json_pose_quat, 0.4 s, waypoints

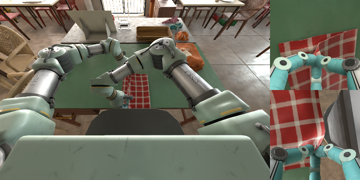R 310 56 854, 0 -38 -92, -77 59 -24, 0, tips 0 -9 143, 5 5 142, -5 3 142. L 591 45 854, 0 -37 -93, 43 -84 34, 0, tips 0 8 142, 7 0 141, -8 -2 142. Base. Head 0 58. Camera 96 2 1388, 53 0 -85, 0 -100 0
{"right": {"position": [0.310, 0.056, 0.854], "rotation": [0.083, 0.415, -0.889, 0.176], "gripper": 0.000, "thumb": [0.000, -0.009, 0.143], "index": [0.005, 0.005, 0.142], "middle": [-0.005, 0.003, 0.142]}, "left": {"position": [0.591, 0.045, 0.854], "rotation": [0.186, 0.958, 0.214, -0.041], "gripper": 0.000, "thumb": [0.000, 0.008, 0.142], "index": [0.007, 0.000, 0.141], "middle": [-0.008, -0.002, 0.142]}, "base": [0.000, 0.000, 0.000], "head": [-0.001, 1.012]}

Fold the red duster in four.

{"right": {"position": [0.310, 0.069, 0.836], "rotation": [0.092, 0.417, -0.883, 0.196], "gripper": 0.025, "thumb": [0.000, 0.013, 0.128], "index": [-0.021, -0.012, 0.118], "middle": [0.021, -0.012, 0.119]}, "left": {"position": [0.593, 0.057, 0.835], "rotation": [0.211, 0.953, 0.213, -0.048], "gripper": 0.022, "thumb": [0.000, -0.011, 0.128], "index": [-0.020, 0.011, 0.119], "middle": [0.020, 0.011, 0.119]}, "head": [-0.003, 1.010]}
